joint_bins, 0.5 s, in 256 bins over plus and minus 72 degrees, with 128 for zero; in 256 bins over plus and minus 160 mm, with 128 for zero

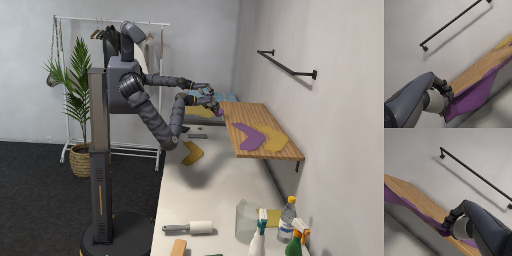R joints 34 13 -55 120 -28 -80 52, 555 -31 473, 67 4 -74, 74 4 67, 0, tips 7 55 118, 21 47 123, 3 62 128, -13 49 122, -28 51 109. L joints 18 65 -25 112 33 -18 35, 600 270 473, 63 -22 -74, -70 26 -67, 0, tips 14 -47 121, 24 -55 125, 4 -56 125, -13 -51 122, -27 -52 109. Torso joints 831. Base. Camera 77 -1829 1042, 18 92 -35, 98 -17 6

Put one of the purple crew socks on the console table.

126 133 130 141 139 120 123 0 128 128 128 128 127 128 128 128 128 128 128 128 128 128 128 114 132 139 146 117 111 142 0 128 128 128 128 128 128 128 128 128 128 128 128 128 128 128 128 128 128 128
